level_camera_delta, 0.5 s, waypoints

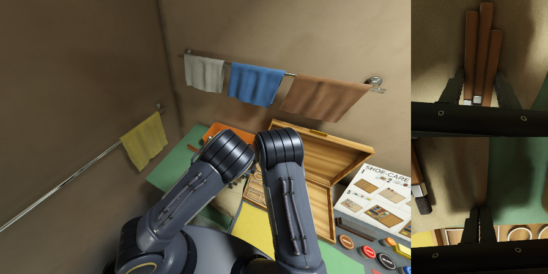R 218 723 400, -1 100 1, 45 0 89, 2. L 84 711 373, 0 100 0, 42 0 91, 43. Base. Head 15 45. Camera 736, 0 71 71, 100 0 0

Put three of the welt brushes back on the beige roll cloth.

R500504499500500500502 L501508498500500500515 B500500500 E501500
